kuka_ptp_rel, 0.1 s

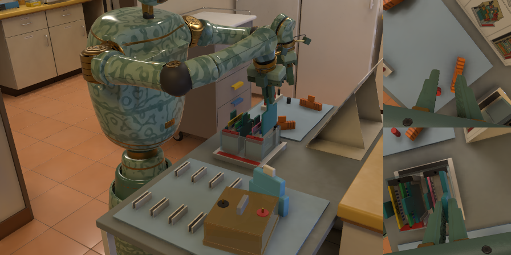R joints 101 8 -79 78 -119 103 -51, 528 57 221, 1 29 -96, 100 -2 0, 6. L joints 73 59 -49 114 129 -142 -43, 484 335 190, 14 10 -98, 58 -81 0, 24. Torso joints 262. Base. Camera 1043 -1094 725, -53 73 -43, 82 57 -5

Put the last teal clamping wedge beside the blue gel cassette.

R: PTP_REL {A1 -0.19, A2 0.08, A3 -0.07, A4 0.10, A5 -0.07, A6 -0.17, A7 0.06}
R: GRIP(0.0)
